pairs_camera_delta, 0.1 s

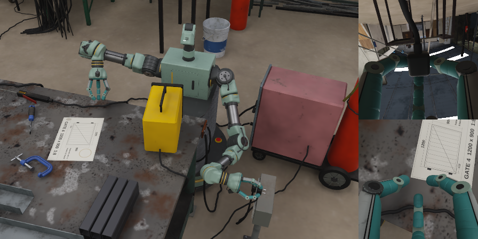R -407 -112 1852, 1 100 10, -95 -2 32, 34, tips 0 -25 147, 21 12 146, -22 13 147. L 369 323 1703, 95 28 -12, 20 -29 93, 30, tips 0 27 145, 22 -13 145, -15 -8 145. Camera 2003, 1 -75 -66

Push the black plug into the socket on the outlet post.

R: position x=+0 y=+0 z=+0 grip=-1 thumb thumb_x=+0 thumb_y=+0 thumb_z=+0 index index_x=+0 index_y=+1 index_z=+0 middle middle_x=+0 middle_y=+0 middle_z=+0 | L: position x=-8 y=+8 z=+17 rotation rx=-0.9 ry=-0.5 rz=-0.2 grip=-15 thumb thumb_x=+1 thumb_y=-36 thumb_z=-22 index index_x=-32 index_y=+30 index_z=-30 middle middle_x=+14 middle_y=+15 middle_z=-10
